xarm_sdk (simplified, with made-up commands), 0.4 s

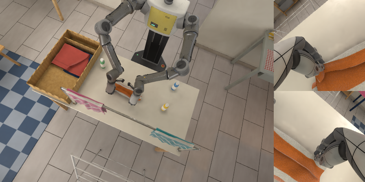R 729 -143 858, -35 0 -94, 94 0 -35, 0, tips 19 49 132, 24 63 136, 5 58 134, -12 55 131. L 736 46 858, -34 -1 -94, -94 -1 34, 0, tips 18 -48 132, 23 -63 136, 5 -61 135, -11 -56 131. Base. Camera 1163 120 2218, -35 -5 -93, -40 91 10
right.set_servo_cartesian([729.5, -143.0, 857.8, -159.8, -0.2, 90.1])
right.set_gripper_position(0)
right.move_thumb(18.5, 49.5, 132.2)
right.move_index(23.9, 62.9, 136.4)
right.move_middle(5.5, 58.2, 134.2)
right.move_ring(-11.8, 54.6, 131.5)
left.set_servo_cartesian([735.9, 46.1, 857.9, 160.4, -0.4, -89.2])
left.set_gripper_position(0)
left.move_thumb(18.3, -48.2, 132.3)
left.move_index(23.3, -62.6, 135.7)
left.move_middle(5.5, -61.1, 134.7)
left.move_ring(-11.1, -55.9, 131.5)
base.move(0.0, 0.0, 0.0)

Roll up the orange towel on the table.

right.set_servo_cartesian([742.6, -143.0, 848.5, -158.6, -0.1, 90.7])
right.move_thumb(21.1, 74.7, 118.9)
right.move_index(21.3, 41.5, 127.1)
right.move_middle(5.5, 51.4, 130.5)
right.move_ring(-11.8, 55.0, 131.5)
left.set_servo_cartesian([747.6, 48.1, 849.1, 158.7, 0.2, -89.5])
left.move_thumb(21.2, -73.6, 119.5)
left.move_index(21.7, -43.4, 127.8)
left.move_middle(5.6, -54.4, 130.9)
